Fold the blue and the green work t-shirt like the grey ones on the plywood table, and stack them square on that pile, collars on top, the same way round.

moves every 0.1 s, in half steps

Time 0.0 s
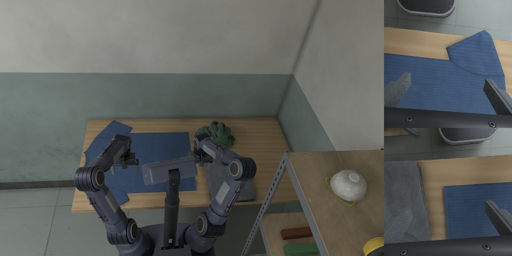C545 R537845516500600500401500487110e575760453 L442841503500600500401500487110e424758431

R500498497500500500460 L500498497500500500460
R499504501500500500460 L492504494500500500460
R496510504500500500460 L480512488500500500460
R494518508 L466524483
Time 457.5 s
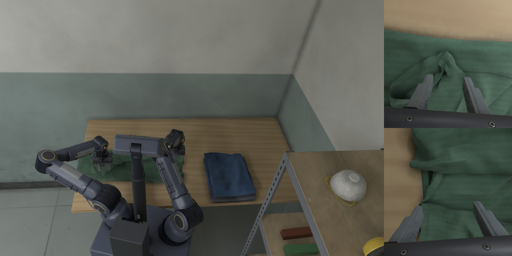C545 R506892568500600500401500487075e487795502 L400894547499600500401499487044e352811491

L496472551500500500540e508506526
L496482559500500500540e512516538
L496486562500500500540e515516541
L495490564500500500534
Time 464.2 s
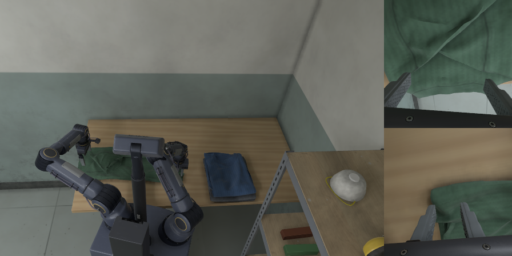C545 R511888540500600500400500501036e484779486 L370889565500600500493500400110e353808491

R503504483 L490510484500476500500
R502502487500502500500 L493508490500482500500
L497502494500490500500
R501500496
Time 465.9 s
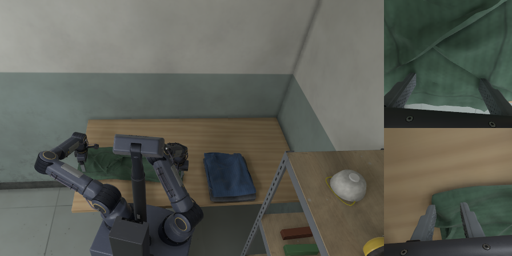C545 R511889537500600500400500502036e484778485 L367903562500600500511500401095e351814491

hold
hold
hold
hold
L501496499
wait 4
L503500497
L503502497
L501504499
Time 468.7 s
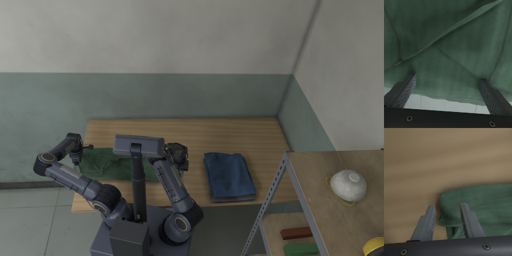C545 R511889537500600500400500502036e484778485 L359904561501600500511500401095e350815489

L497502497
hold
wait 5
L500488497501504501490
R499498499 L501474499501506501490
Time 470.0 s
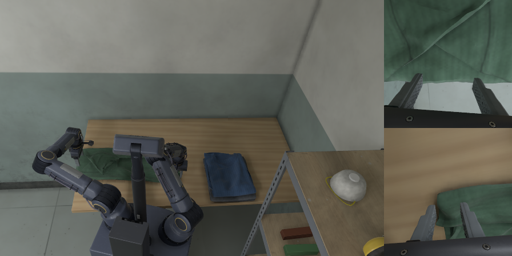C545 R510889537500600500400500504036e483779485 L361891562499600501498501400068e352808487

R493500498500502500500 L541436505500524500461
R493498498 L548444504499522501500
R494498500500502500500 L552454505499520501500
R494498500 L552464505500518500500
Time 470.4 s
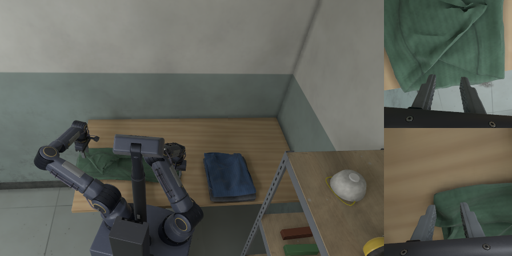C545 R508889537500600500400500505036e482779484 L372880563499600500482500402036e355802489

L542474503500514500500
R497500500 L533480502500510500500
L518490499
L507496499
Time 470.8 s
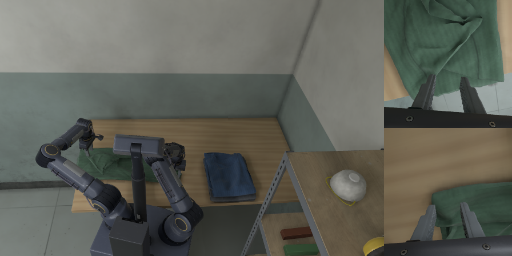C545 R507889538500600500400500505036e482779484 L377877564499600500476500403036e357800490

hold
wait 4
Re524486505
Re552472508
Re565468509
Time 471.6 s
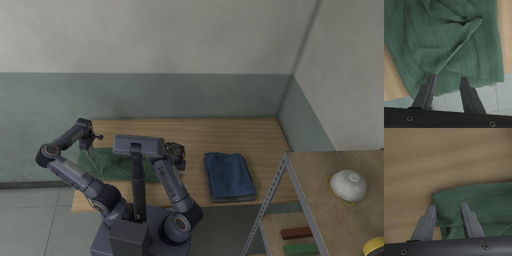C545 R507889538500600500400500505036e487776485 L377877564499600500476500403036e357800490

Re565474509
Re559478509
Re561482511
Re549488508
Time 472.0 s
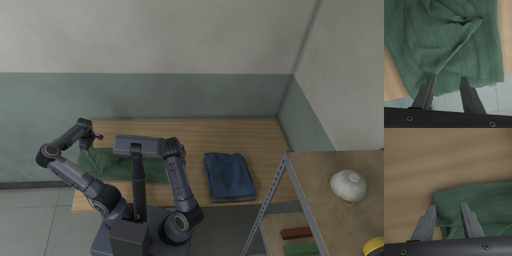C545 R507889538500600500400500505036e500771487 L377877564499600500476500403036e357800490

hold
hold
hold
L501498499500502500500
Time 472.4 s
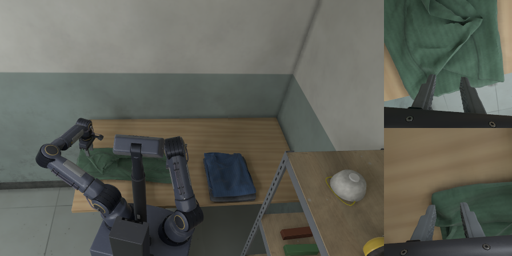C545 R507889538500600500400500505036e504771487 L377877564499600500476500403036e357800490

L504500501501502499500
L513502510504504499500
L525506523509506497500
L538510536513508499500
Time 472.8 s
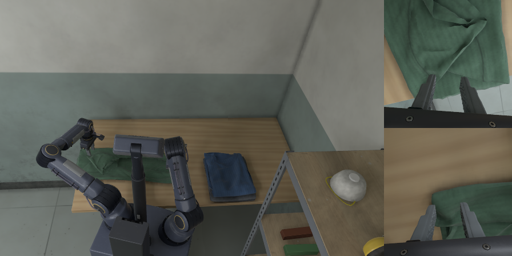C545 R507889538500600500400500505036e504771487 L379878567501600503473503404036e357801492

L550514549517512497500e508514531
L566516562521516493500e514514540
L582518570524518490500e518516547
L599516574527522490500e520522553
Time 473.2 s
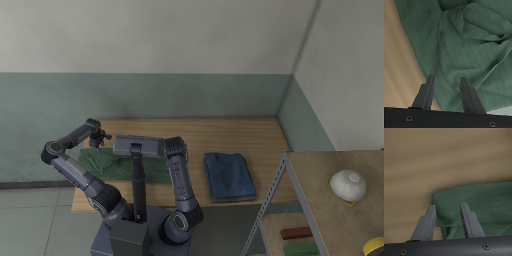C545 R507889538500600500400500505036e504771487 L392882580506598517464518408036e359804500

L621516578531526489500e529520558
L639514577533530488500e536522563
L663508573536534485500e546520567
L687504563537536481500e556522572
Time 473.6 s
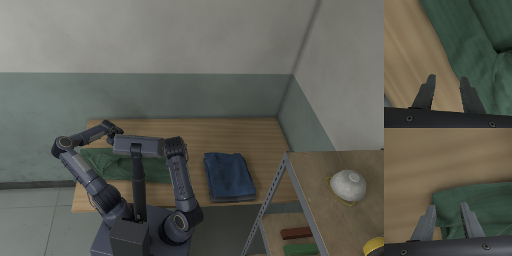C545 R507889538500600500400500505036e503771487 L422885596520591536448542425036e367809513

L700498548537538478500e563522570
L712490534537540475500e574522570
L719484521540540472500e585518568
L713478510540538472500e594512562
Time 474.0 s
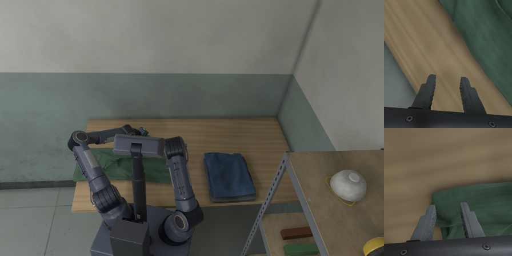C545 R507889538500600500400500505036e503771487 L466884605547573549441568457036e383813528

L699474504539534471500e604506555
L681470503534532469500e608500545
L661468494527536471500
L640470484522538476500e607490524
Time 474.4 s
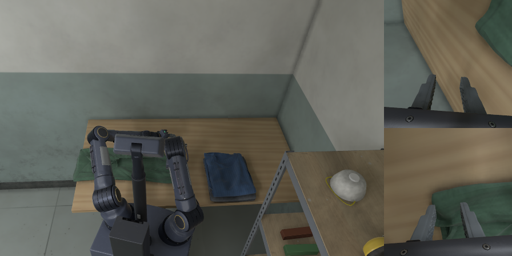C545 R507889538500600500400500505036e503771487 L505879606573548549451586490036e407811538

L616478471513542485500e590502515
L590496457503544494500e589496508
R500498497 L573508446496548507500e591484498
L552520441490544518500e586484494
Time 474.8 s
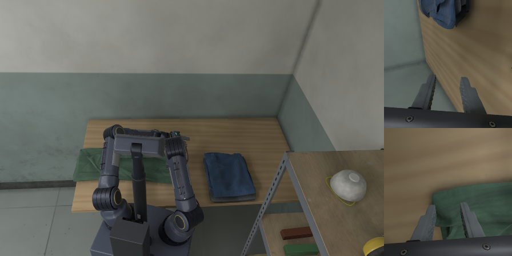C545 R507889538500600500400500505036e503770487 L526877598588542524455589509036e426809540

L531532440487540530500e582486490
L509536444485536539500e581486486
L491538450484530549500e577486481
L472534463485520556500e572488480
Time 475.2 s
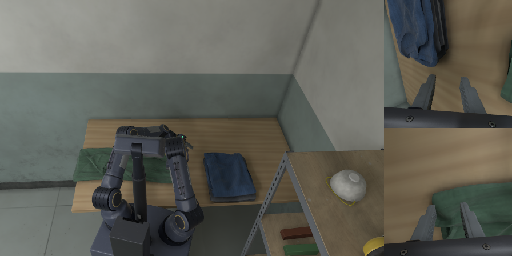C545 R507889538500600500400500505036e503770487 L529885587575566495435575514036e442806537

L459528475489512561500e567490477
L452516488496506559500e561492477
L449502499501498558500e554492475
L449492508505494554500e550494477
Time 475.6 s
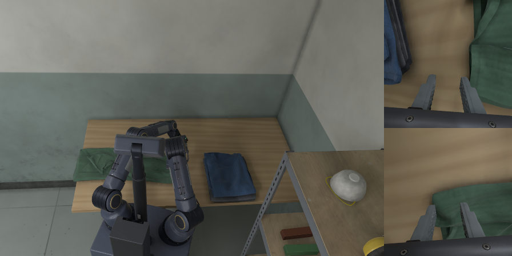C545 R507889538500600500400500505036e503771487 L519889584540591489410541515036e455803531

L452484511508490548500e544496479
L457478511508488543500e536498482
L463476511509488535500
L472478511510490527500
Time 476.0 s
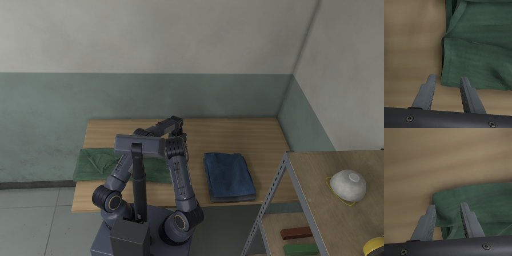C545 R507889538500600500400500505036e503770487 L510885587510599496401510509036e463801527

L480482508507492518500
L489486503504496513500
L494492500
hold
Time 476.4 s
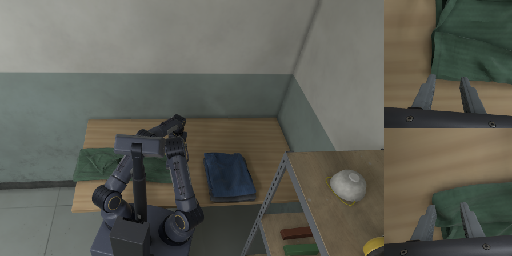C545 R507889538500600500400500505036e503770487 L508882588500600500400500506036e466801525

hold
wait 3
L499500496
L497500497
hold
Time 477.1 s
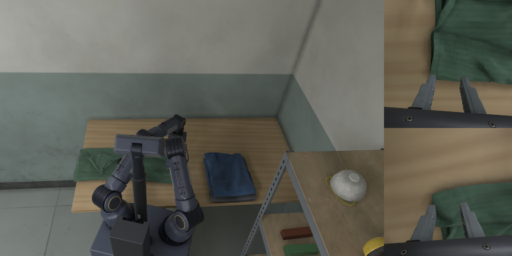C545 R507889538500600500400500505036e503770487 L507882588500600500400500506036e466801525

hold
hold
R500504500500502500500 L500506497
R500508500 L500514500
R499514501 L501524501
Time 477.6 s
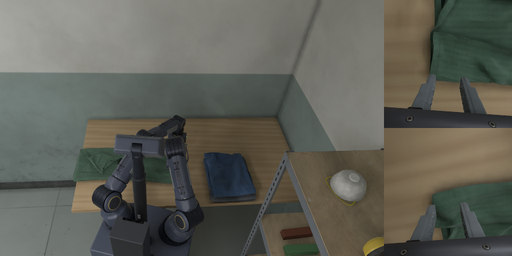C545 R508891538500600500400500506036e503771488 L507884588500600500400500506036e466802526

R497518500 L501530504501502499500
R497522500 L503534503
R499524501500502500500 L501536504500502500500
R500524503 L503538506500502500500
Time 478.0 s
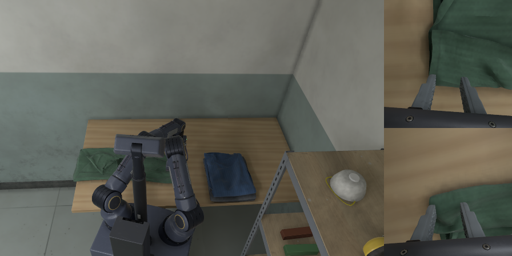C545 R507896539500600500400500507036e503774491 L508892590500600500400500507036e467806527

R499524501 L503538506
R497522503 L503536503500502500500
R497518503501502501500 L503530503
R499516501 L500524503501502499500
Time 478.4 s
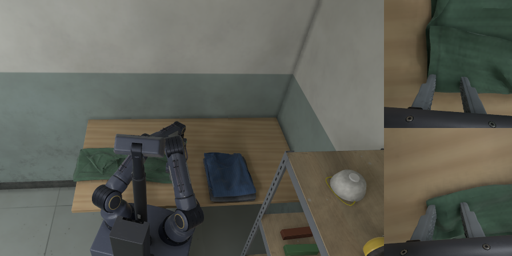C545 R507901539499600500400499508036e502777495 L508900591500600500400500508036e468813529

R500512500 L501518501
L500508500
hold
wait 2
R499500499 L499500499
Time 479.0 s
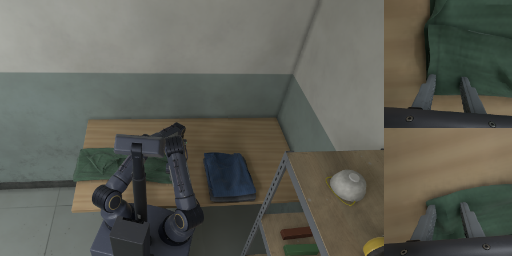C545 R507902539499600500400499508036e503778496 L509902591501600500400501509036e468814530

R499502499 L499502499
R499504499 L500506497
R501504499 L500506497
R501504499 L500506497
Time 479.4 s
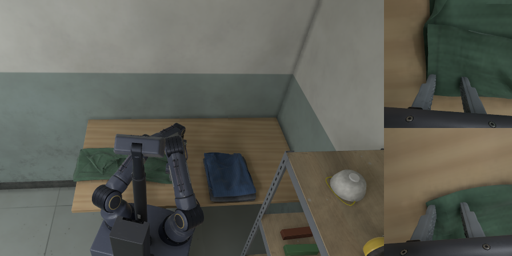C545 R507903540499600500400499508036e502778496 L509903591501600500400501509036e468815530

R499504499 L499506499
R499504499 L499506499
hold
R499502499 L500504497
R499504499
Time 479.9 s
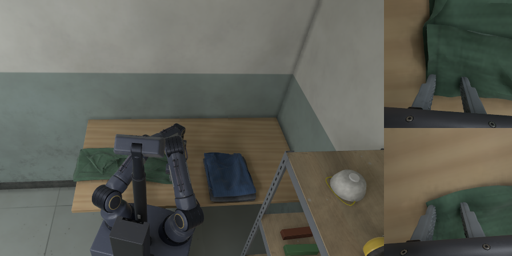C545 R507903539499600500400499508035e502779497 L509903591501600500400501509036e468816530

hold
L499506499
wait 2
R500502500500500500490 L500506497500500500490
R500502500500500500490 L500504497500500500490
R500504497500500500490 L499504499500500500490
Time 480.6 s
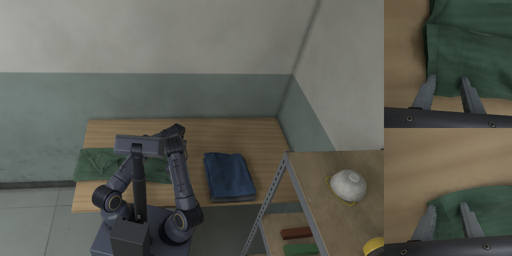C545 R507903540499600500400499508034e502779497 L509904591501600500400501509036e468816530

R500504497500500500490 L499506499500500500490
R500502497500500500490 L499504496501500501490
R501504499500500500490 L499504496500500503490
R501504499500500500490 L499506496499500501492
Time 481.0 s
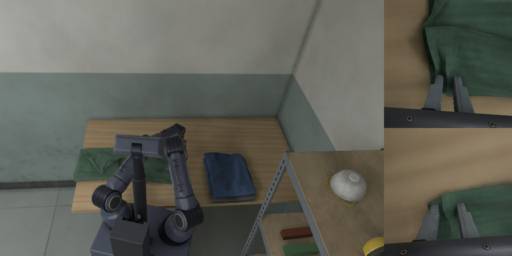C545 R507903540499600500400499508026e503779497 L509904591500600501400500509015e468816530

L499506496500500500493
hold
R501502496500500497492 L499504496500500500495
R501504496500500497492
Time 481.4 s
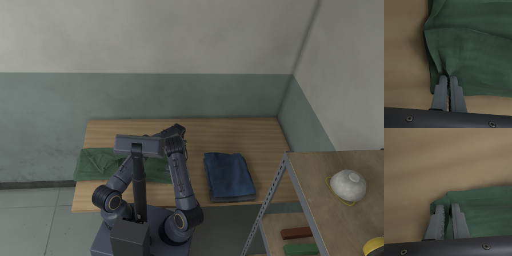C545 R507903540499600500400499508009e502779497 L509904591500600501400500508002e468815530

R501504496500500500495 L499506499
hold
hold
R500504497
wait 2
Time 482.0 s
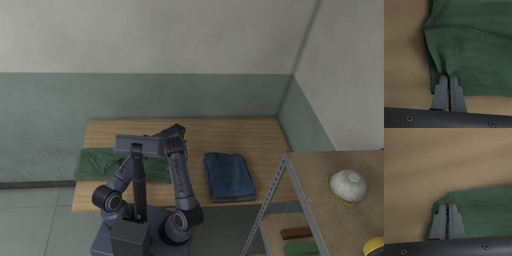C545 R507903540499600500400499507002e503779497 L509904591501600501400500508002e468816530

hold
hold
L499504496
hold
hold
R500502497 L497506497
hold
R500504497
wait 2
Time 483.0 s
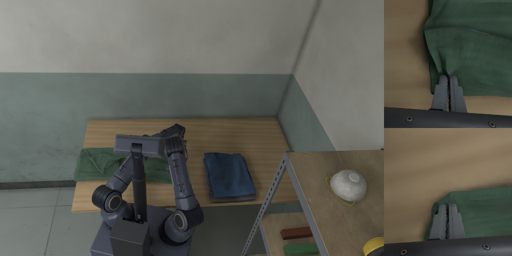C545 R507903540499600500400499507002e503779497 L509904591501600501400501508002e468815530

hold
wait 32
R496498499500498497500 L494498497499500499500
R493488498499498496500 L490488498499498499500
R490478501499496493500 L484476501499494496500
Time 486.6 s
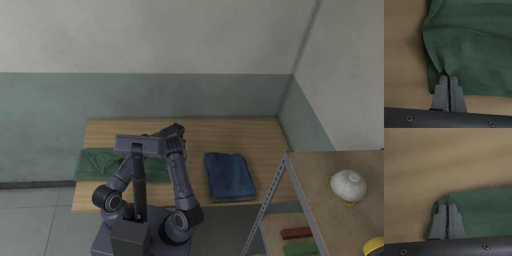C545 R506902540501600500400501506002e501778496 L507902591501600500400501507002e467814530

R486468503500494492500 L483466503499492493500
R482464504499494490500 L479460504499492490500
R480462505499494490500 L476458504499494490500
R480460505500494489500 L473458507500494492500
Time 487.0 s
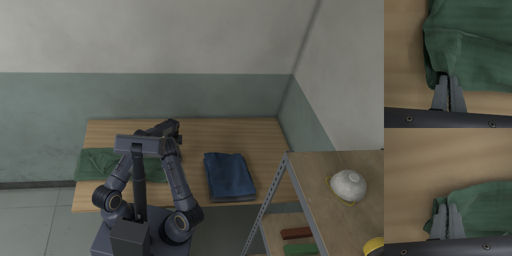C545 R502894541509600499400509502002e495777490 L503894593508600499400508502002e461807530

R480460505500494489500 L472460508500494492500
R477462508500494489500 L470460509499494490500
R477464508500496489500 L470462509500496489500
R477464508500496489500 L469462508500496489500
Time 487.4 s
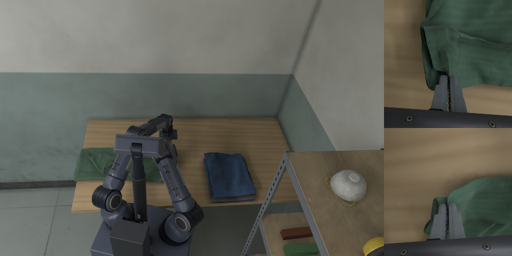C545 R497886543517599500401517498002e489776485 L496886595516599500401516498002e454800530

R477462508500496489500 L469462508500496489500
R477464508502496490500 L469466508500496489500
R477466508500494489500 L469464508500496489500
R476466507500494489500 L469464508500494489500
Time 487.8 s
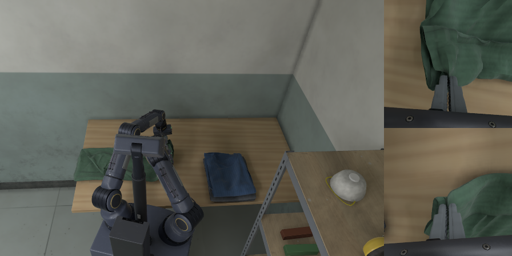C545 R492878545525597501403525494002e484776481 L490878597524597500403524495002e445794530

R476466507500496489500 L469464508502494487500
R477464505502496487500 L467464507502496487500
R477464505502496487500 L467464507502496487500
R476466507502496487500e472514488 L467466507502496487500
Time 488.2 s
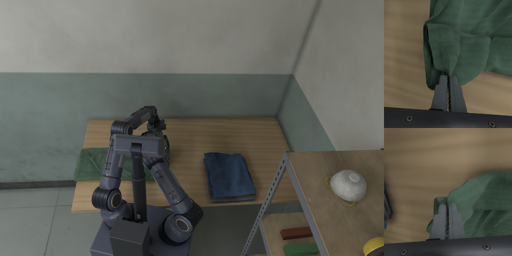C545 R487871547534594503406534492002e479777478 L482871599533594503406533492002e437790529

R476468507502496487500 L469466508502496487500
R477470505502496487500 L472466505500496489500
R482472504500496489500 L473472504500496489500
R486478503500496492500 L479476504502496490500
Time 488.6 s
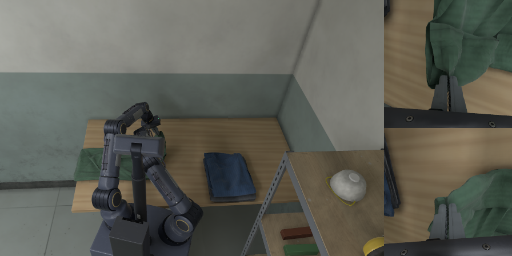C545 R483865548541591504409541490002e474780476 L477865601540592504409540490002e429787528

R487484501502498493500 L484482501502498493500
R493490498 L492488500
hold
hold
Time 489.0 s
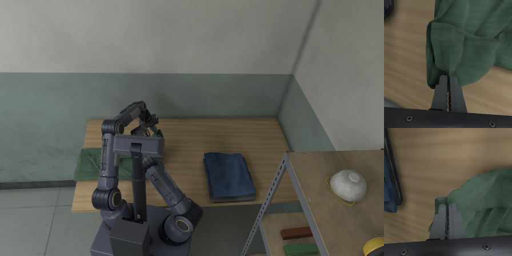C545 R481863549544590505411544489002e473781475 L474863601543590505410543489002e426786527

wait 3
L503498497
L504498499
hold
L503498497
hold
hold
